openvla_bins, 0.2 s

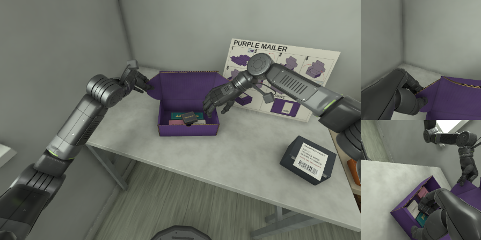R 145 -28 621, -5 54 84, -97 18 -17, 42, tips 15 19 124, 21 75 125, 4 75 125, -13 76 122, -27 77 110. L -119 -136 622, 60 18 78, 39 79 -47, 0, tips 16 -39 124, 21 -51 126, 4 -49 125, -12 -46 120, -28 -49 110. Base. Head 3 44. Camera 544, 0 -67 -75

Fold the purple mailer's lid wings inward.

134 119 116 125 136 147 111 128 128 128 128 128 128 128 128 128 128 128 128 128 128 128 128 128 128 128 128 128 1 127 128 128 128 128 128 128 128 128 128 128 128 128 128 128 128 128 128 128 128
